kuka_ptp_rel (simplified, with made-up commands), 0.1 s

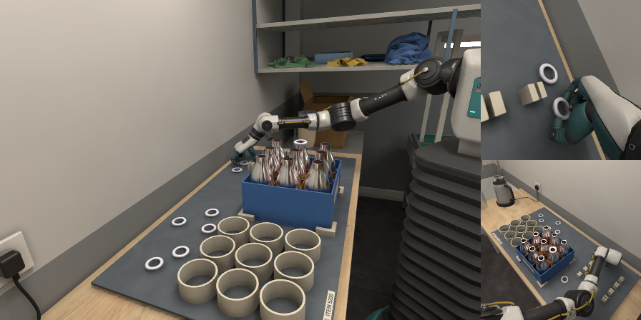R joints 24 55 53 52 -53 -20, 435 -720 914, -4 -14 -99, 97 -24 0, 22, tips 17 21 106, 17 72 107, 6 44 68, -10 41 61, -22 40 55. Torso joints 405. Base. Camera 1008 361 1409, -43 -83 -36, -88 47 -5

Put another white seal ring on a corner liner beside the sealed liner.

PTP_REL {A1 -1.01, A2 1.87, A3 2.80, A4 1.86, A5 -1.90, A6 0.83}
GRIP(20.8)
